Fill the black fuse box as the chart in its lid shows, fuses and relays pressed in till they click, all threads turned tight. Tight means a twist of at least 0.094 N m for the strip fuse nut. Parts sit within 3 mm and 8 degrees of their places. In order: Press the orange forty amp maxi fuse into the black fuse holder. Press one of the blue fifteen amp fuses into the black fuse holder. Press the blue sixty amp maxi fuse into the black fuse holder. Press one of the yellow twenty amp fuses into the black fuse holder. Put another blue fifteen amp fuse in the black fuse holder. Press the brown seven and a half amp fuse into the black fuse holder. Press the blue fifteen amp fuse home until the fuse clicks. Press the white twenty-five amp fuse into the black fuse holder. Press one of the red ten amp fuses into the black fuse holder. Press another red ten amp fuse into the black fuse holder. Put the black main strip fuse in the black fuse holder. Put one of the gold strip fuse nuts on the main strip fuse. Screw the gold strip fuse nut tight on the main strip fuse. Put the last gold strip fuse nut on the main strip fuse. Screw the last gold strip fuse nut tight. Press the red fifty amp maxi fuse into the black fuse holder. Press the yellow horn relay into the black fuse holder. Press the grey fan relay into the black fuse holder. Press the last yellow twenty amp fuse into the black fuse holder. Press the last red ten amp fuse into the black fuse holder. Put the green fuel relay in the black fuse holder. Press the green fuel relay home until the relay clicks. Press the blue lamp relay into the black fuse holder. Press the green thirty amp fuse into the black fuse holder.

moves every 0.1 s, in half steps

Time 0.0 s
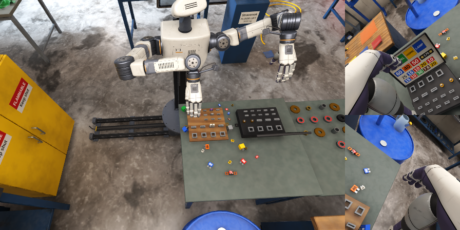C559 R527699387500600500503500400096t515488623i521606624m504606625r487607622l472604602e444664421 L627679420500600500497500600096t515512623i521394624m504394625r487393622l472396602e656671510

hold
Lm500502500
Li498500500m500519499r500511501l500502501
Li496500500m500544485r500542494l502524507
Li495500500m501555462r502563467l506554496
Lm502541456r503551448l507561468
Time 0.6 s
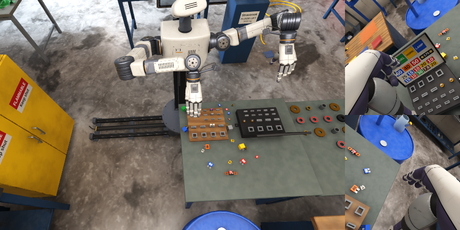C559 R527699387500600500503500400096t515488623i521606624m504606625r487607622l472604602e444664421 L627679420500600500497500600076t515512623i517395624m505448599r488450602l476438606e656671510

Li498500500m502517469l505539455
Ll501511465
Lm500501494l500500486
Lm500500496r500499495l501500495
Ll501499496 B500496500
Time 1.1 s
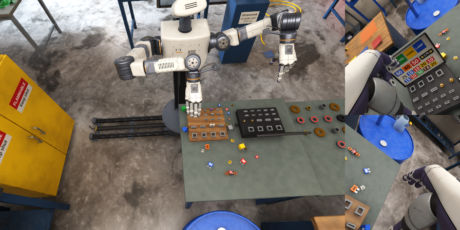C559 R527699387500600500503500400096t515488623i521606624m504606625r487607622l472604602e444664421 L627679420500600500497500600072t515512623i515395624m506456575r490460568l479462562e656671510

Lr500500498l501500498 B500487500
Lr500500499l500499499 B500473500
B500460500
B500449500
B500442500
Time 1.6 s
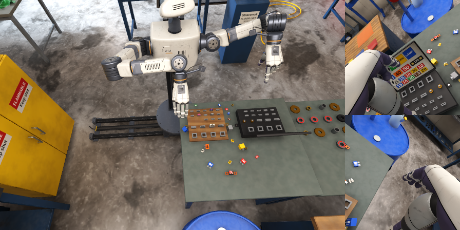C559 R508699386500600500503500400096t515488623i521606624m504606625r487607622l472604602e428664421 L608679420500600500497500600072t515512623i515395624m506456575r490460566l479461560e640671510

B500437500
B499436500
B499438500
B500443500
B500450500
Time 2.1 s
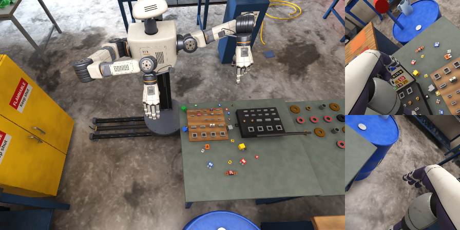C559 R478699386500600500503500400096t515488623i521606624m504606625r487607622l472604602e395664420 L577679419500600500497500600072t515512623i515395624m506456575r490460566l479461560e607671509

B500461500
B500473500
B500486500
hold
hold
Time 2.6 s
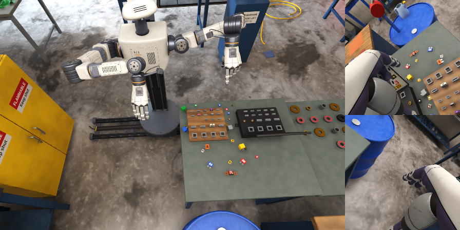C559 R465699385500600500503500400096t515488623i521606624m504606625r487607622l472604602e382664419 L565679419500600500497500600072t515512623i515395624m506456575r490460566l479461560e594671508

hold
hold
hold
hold
hold
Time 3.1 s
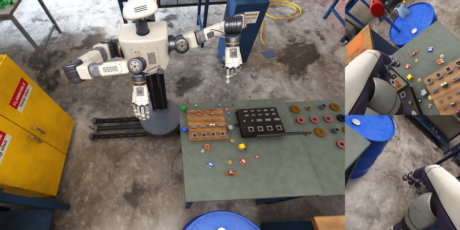C559 R465699385500600500503500400096t515488623i521606624m504606625r487607622l472604602e382664419 L565679419500600500497500600072t515512623i515395624m506456575r490460566l479461560e595671508

hold
hold
hold
L500500500
L505500497499498504500
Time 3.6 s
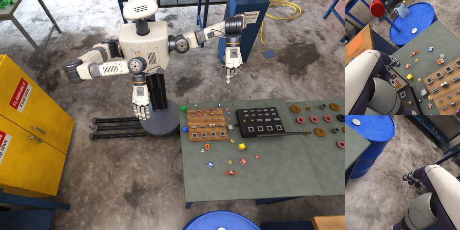C559 R465699385500600500503500400096t515488623i521606624m504606625r487607622l472604602e382664419 L565679419500600500497500600072t515512623i515395624m506456575r490460566l479461560e595671508

L516504493498498512500e505518497
L526508488497496516500e508528496
L534510481496496520500e511540493
L539516475495496527500e512550486
L541522466496496533500e512560479
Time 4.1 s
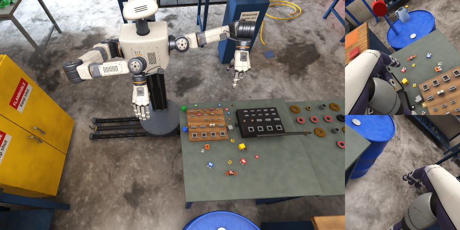C559 R466699385500600500503500400096t515488623i521606624m504606625r487607622l472604602e382664419 L573682414480598496493503600072t515512623i515395624m506456575r490460566l479461560e597680507

L539528457496496536500e511562465
L532534446497498534500e506562455
L522538435497502534500e502562444
Re499496502 L510540425497504534500e498556433
L497538417500506531500e495544425
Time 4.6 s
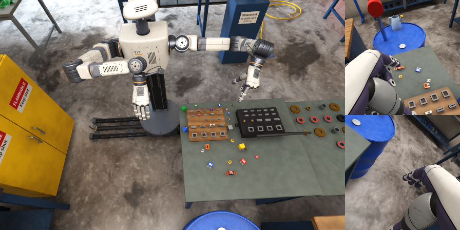C559 R466699385500600500503500400096t515488623i521606624m504606625r487607622l472604602e382663420 L578691398450586494493503600072t515512623i515394624m506456575r490460566l479461560e599696494

L482532409501508527500e486536413
L466528407502508523500e482520412
L456520412502508517500e478508420
L453510419501510511500e474500421
L452502426501508506500e473488423
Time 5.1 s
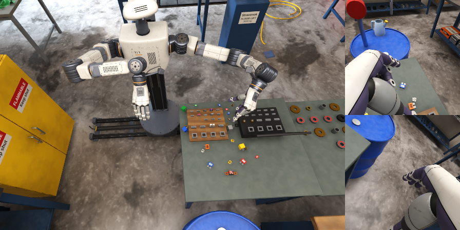C559 R466699385500600500503500400096t515488623i521606624m504606625r487607622l472604602e382663420 L568696374436577501502501600072t515512623i515394624m506456575r490460566l479461560e594701471

L453496435500506503500e474482437
L455492444502506501500e476478451
L463492456500506500500e479478456
L473490467e484484469
L481492479500502497500e485488480
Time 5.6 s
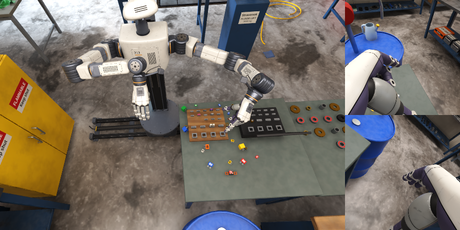C559 R465699385500600500503500400096t515488623i521606624m504606625r487607622l472604602e382663420 L558694362435576504507500600072t515512623i515394624m506456575r490460566l479461560e587696457

L491496490e492494488
Le498496499
hold
hold
hold
L500506500t500491502i500509502
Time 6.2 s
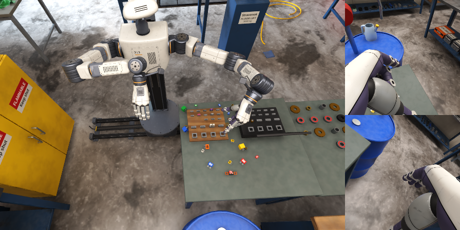C559 R466699385500600500503500400096t515488623i521606624m504606625r487607622l472604602e382663420 L558693361436577505507500600072t515512623i515394624m506456575r490460566l479461560e587695455

L500516500t500488501i500511501
L500526500t500488501i500513501
L502536501t500489500i500511500
L502546501t500489500i500512500
L500554500t500489500i500512500
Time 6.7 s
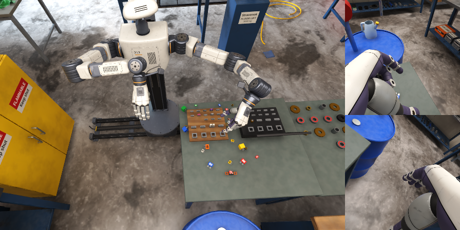C559 R466699385500600500503500400096t515488623i521606624m504606625r487607622l472604602e382663420 L558701361436577505507500600044t515495625i516414626m506456575r490460566l479461560e588698458

L498558499t500489500i500512500
L500562500t500490500i500512500
L500562500t500491500i500512500
L500562500t500491500i500511500
L500562500t500490500i500505500
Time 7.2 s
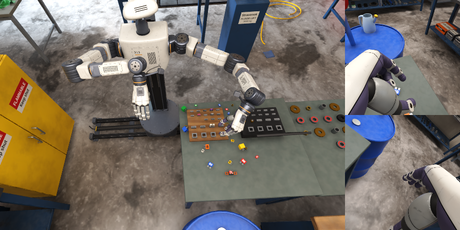C559 R466699385500600500503500400096t515488623i521606624m504606625r487607622l472604602e382663420 L558718361436577505507500600020t515479625i516432626m506456575r490460566l479461560e589705461

L500562500t500497499i500505499m500500499l500500499
L500562500t501482495i502520494m500500497r500500498l500500498
L500562500t500496499i500505499m500500499r500500499l500500499e502516510
L502562501t501483495i502513495m500500498r500500498l500500499e502514510
L502562501t499505502i498489503m500500501r500500501l500500501e501516508
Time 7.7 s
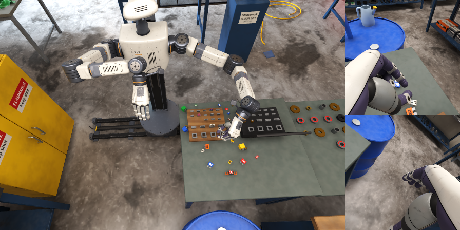C559 R466699385500600500503500400096t515488623i521606624m504606625r487607622l472604602e382663420 L558734361436577505507500600000t516465622i517446623m506456573r490460565l479461559e590710464

L500562500500498500500e499520507
L498564499e498520506
L498562499e497516503
L500562500
L500560500
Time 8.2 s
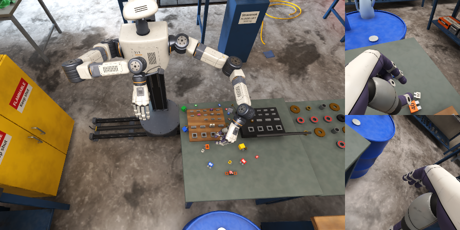C559 R466699385500600500503500400096t515488623i521606624m504606625r487607622l472604602e382663420 L558751361436577504506500600009t515471624i515437625m506456574r490460566l479461560e589714465

L502562501
L500560500
L500556500
L500548500
L500540500
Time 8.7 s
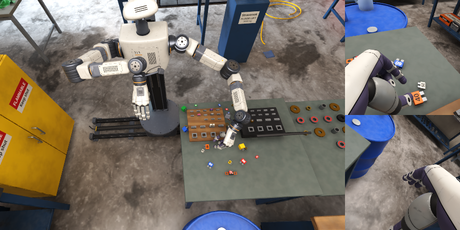C559 R466699385500600500503500400096t515488623i521606624m504606625r487607622l472604602e382663420 L558766361436577504506500600009t515471624i515436625m506456574r490460566l479461560e587721464

L500528500
L500520500
L500510500
hold
hold
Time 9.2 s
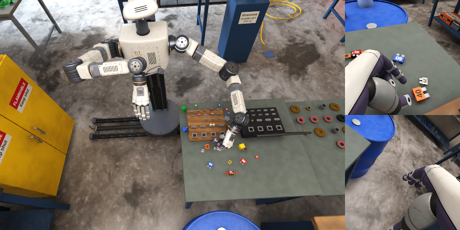C559 R466699385500600500503500400096t515488623i521606624m504606625r487607622l472604602e382663420 L558771361436577504506500600009t515471624i515436625m506456574r490460566l479461560e586723464

hold
L487508503
L473518504499498502500
L465528505
L465530505500498500500
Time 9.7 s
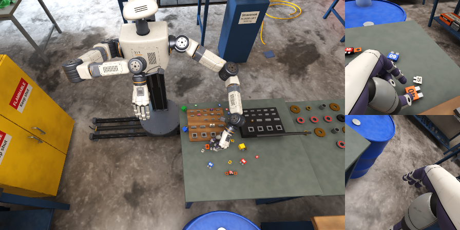C559 R466699385500600500503500400096t515488623i521606624m504606625r487607622l472604602e382663420 L552775362435576503505500600009t515471624i515436625m506456574r490460566l479461560e586725465

L478530505
L490526502
L500514500
hold
L502504501i500499500
Lt499496500
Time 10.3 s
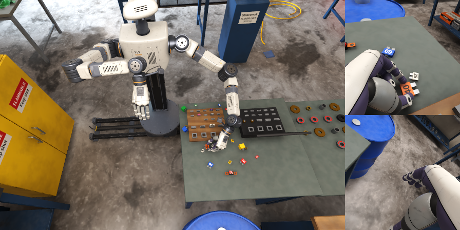C559 R465699385500600500503500400096t515488623i521606624m504606625r487607622l472604602e382663420 L550779362436576503505500600009t516471624i515436625m506456574r490460566l479461560e585727465

hold
Lt499496500
Lt499496500
Lt499496500
Lt499495500
Lt499495500
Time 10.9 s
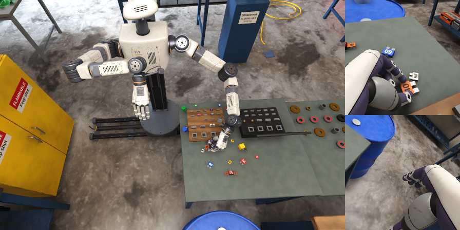C559 R465699385500600500503500400096t515488623i521606624m504606625r487607622l472604602e382663420 L550779362436576503505500600006t516467625i515434626m506456574r490460566l479461560e585727465

Lt499494500
Lt499494500
Lt498494499
Lt498495498i500504499
Lt499492496i501509498m500501498r500500498l500500498
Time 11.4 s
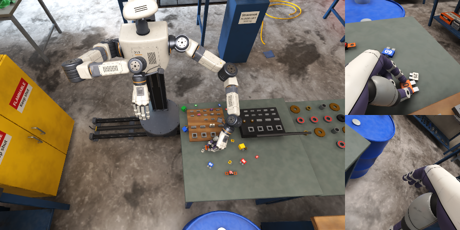C559 R465699385500600500503500400096t515488623i521606624m504606625r487607622l472604602e382663420 L550779362436576503505501600001t517461625i515435625m506456574r490460566l479461560e585727465

Lt500486494i502514496m500500497r500500497l501500497
Lt500485494i502515496m500500497
L500504500m500500497r500500497l501499497
L500496500m500500497r500500497
L500484500m500500497r500500497l500500498
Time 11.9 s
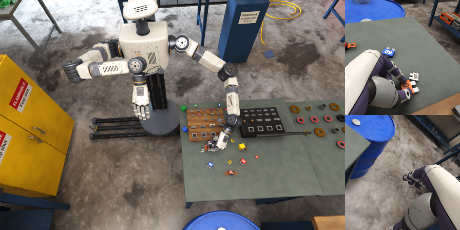C559 R466699385500600500503500400096t515488623i521606624m504606625r487607622l472604602e382663420 L550778362436577503505500600001t516462625i515435626m507456569r490460562l479460555e585726465

L500470500t500487495i502512496m500500497r500500497l500500498e510478503
L500464500t500491497i501508497m500500497l500500498
L500474500t500493498i501507498m500500497r500499498l500499498
hold
L500498500r499498499
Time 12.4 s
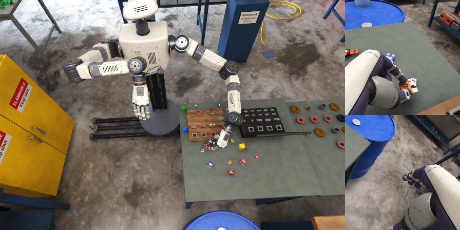C559 R465699385500600500503500400096t515488623i521606624m504606625r487607622l472604602e382663420 L550772362436577503505500600001t515462624i515435625m507456565r491459558l479459553e587723465

hold
hold
Le496514502
Le492526504
Le489532504
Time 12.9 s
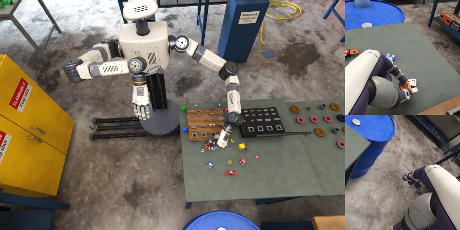C559 R466699385500600500503500400096t515488623i521606624m504606625r487607622l472604602e382663420 L550772362436577503505500600001t515462625i515435625m507456565r490458558l479459552e586725466

Le486534504
Le485536503
Le483536504
Le480538502
Le477538499
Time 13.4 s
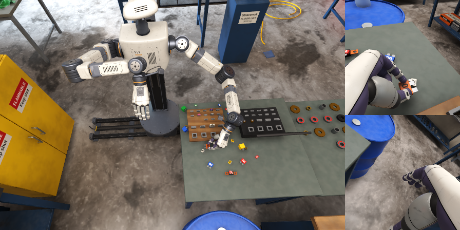C559 R466699385500600500503500400096t515488623i521606624m504606625r487607622l472604602e382663420 L550772362436577503505500600001t515462625i515435625m507456565r490458558l479459552e582735467

Le482530500
hold
hold
hold
L500486500490504497500
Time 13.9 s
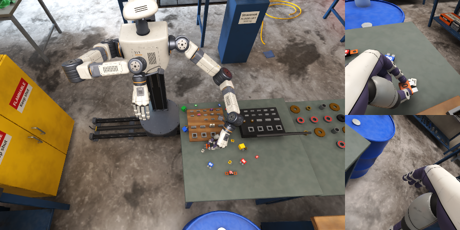C559 R466699385500600500503500400096t515488623i521606624m504606625r487607622l472604602e382663420 L550772362436577503505500600001t515462625i515435625m507456565r490458558l479459552e580739466

L500472503478510492500
L502458507466518485500
L504452514457524480500
L509458523454526477500
L514468530454526477500
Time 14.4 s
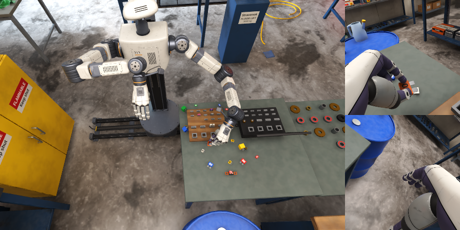C559 R466699385500600500503500400096t515488623i521606624m504606625r487607622l472604602e382663420 L552763364447584487524529593001t515462625i515435625m507456565r490458558l479459552e583738473

L520480535458524475500
L524488540462524476500t501492497
L525494542465524476500t501493498
L527498543465524473500t501492498
L527500546465526471500t501493498
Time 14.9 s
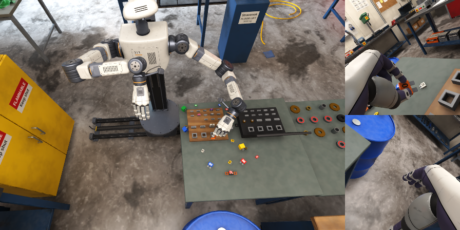C559 R466699385500600500503500400096t515488623i521606624m504606625r487607622l472604602e382663420 L558759374463587467552549570001t515462625i515435626m507456565r490458558l479459552e585740486

L529502550466526469500
L530502551467526467500t501492497
L531502554467526465500t501493498
L532502555467526462500t501491497i501508498
L534502557466528459500t501490497i501510497m500499499r500499499l500499499
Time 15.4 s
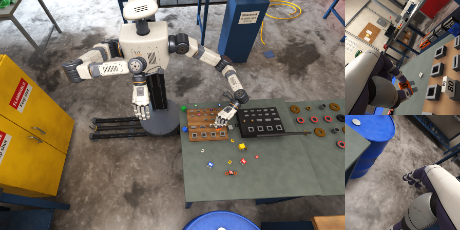C559 R466699385500600500503500400096t515488623i521606624m504606625r487607622l472604602e382663420 L567759388480582447581544539001t515462625i515435626m507456565r490458558l479459552e586741499

L535502558466528453500t501489496i502511497
L534506557467526452500t501487495i502513496m500499499r500499498e495502553
L527520546470524452500t501486495i502514496m500500499e492506548
L517534530473522454500t501485495e488512537
L508542515481516463500t501487495i501513496
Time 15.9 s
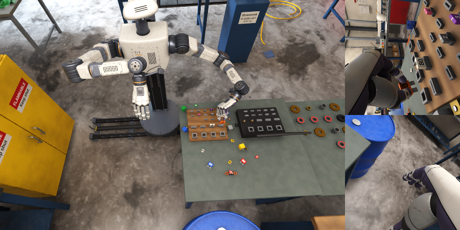C559 R466699385500600500503500400096t515488623i521606624m504606625r487607622l472604602e382663420 L575763400499568427599511509001t515462624i515435626m507455563r490457556l478458551e583743512

L502542504489510478500t501492498i501508498
L500528500496504489500t501493498i501507498
L500512500m500500501r500500501
L499502502500500500500m500500502l501501501
hold
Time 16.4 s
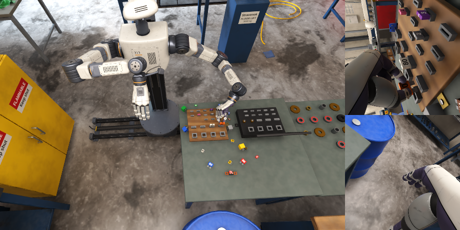C559 R466699385500600500503500400096t515488623i521606624m504606625r487607622l472604602e382663420 L575769401503564424600500504001t515462625i515435625m507455563r490457557l478458551e582745514

L498500499
L497506500501500496500
L496512502499500492500
L496514502
L497512500500500497500
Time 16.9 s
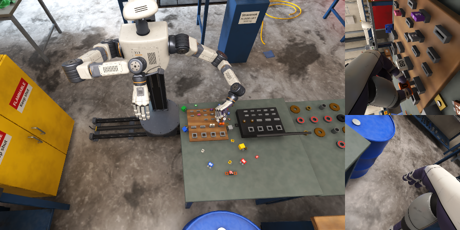C559 R466699385500600500503500400096t515488623i521606624m504606625r487607622l472604602e382663420 L575771401505564423600497504001t515462625i515435625m507455565r490457557l479459552e581746515

L500508500
Lr500500501
hold
hold
L500504500
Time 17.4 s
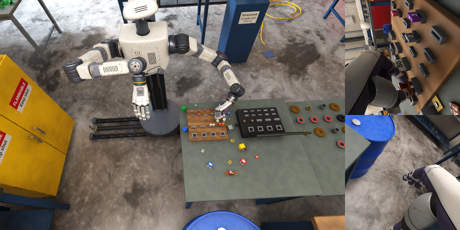C559 R466699385500600500503500400096t515488623i521606624m504606625r487607622l472604602e382663420 L575772401506564424600496504002t515462625i515435625m507455565r490457558l479459552e581746515

L500510500
Lt500497499i500505499m500500502r500501501l500500502
L500504500t500505499i500501499m500501505r500500503
Lt500510500i500499500m500501508r500501505l500501505
Lt501510500r500500504l500501503
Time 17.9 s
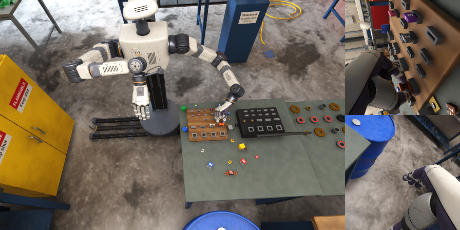C559 R466699385500600500503500400096t515488623i521606624m504606625r487607622l472604602e382663420 L575773401506564423600496504005t515466624i515436625m507456570r490458561l478460555e581746515

Lt500507500m499500505
L500496500r500500502l500500502
L500482500500498503500
L500466500504494508500
L501468496512482520500r500501501l501500501
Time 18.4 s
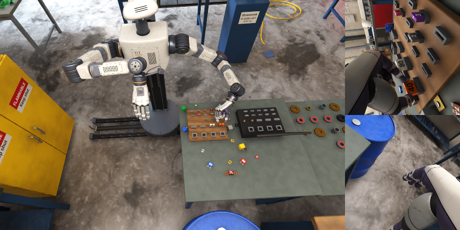C559 R466699385500600500503500400096t515488623i521606624m504606625r487607622l472604602e382663420 L575771401506564424600498505012t515473624i515434625m506457574r490458564l478460558e581745515

L501480493522468534500t500499500r500501502l501501501
L502488491526460540500t500495499i500505499m500500499r500501500e508488499
L502490491526456540500t501500500i499500500m501500500r500501501
L502490491526454537500t500495499i500505499m500500499r500500499
L502490491527452536500t500502500i500499500m500500501r500500501
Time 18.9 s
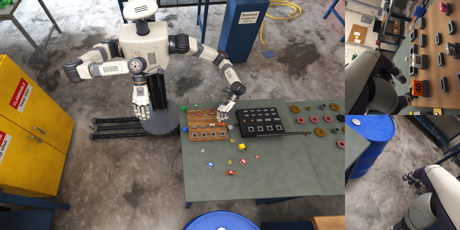C559 R466699385500600500503500400096t515488623i521606624m504606625r487607622l472604602e382663420 L575766399505582443586526544009t515470624i515436625m507457574r490460566l479461560e583742514

L502490491527450533500t500496499i501504499m500500499r500500499
L502492491527448530500t501492498i501508498m500500497r500500497l500500498
L502490491528446529500t501488497i502512496l501500497
L502490491529444524500m500500497r500500497
L501490490527442520500t499508503i498491503m500500502r500500502l500500502
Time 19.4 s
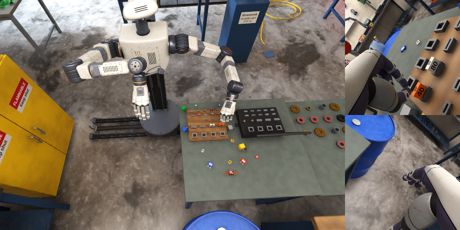C559 R466699385500600500503500400096t515488623i521606624m504606625r487607622l472604602e382663420 L576764398502594467547528584000t516460621i517447622m506457571r490460563l479461557e588734514

L501490490529442519500r500500502
L501492490528442516500l500500502
L502494491527444512500m500500502r500500502
L502502491520456507500t500501500i500499500
L502508494515472504500
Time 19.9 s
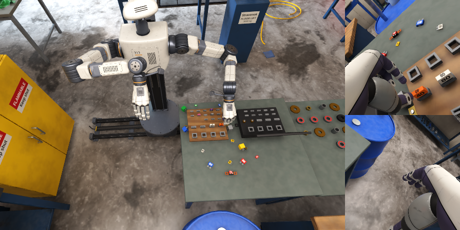C559 R466699385500600500503500400096t515488623i521606624m504606625r487607622l472604602e382663420 L576763397501600491498509600009t515470625i515436626m506457574r490460566l479461559e593726506

L501508498507486504500
hold
hold
hold
L492518501500500497500
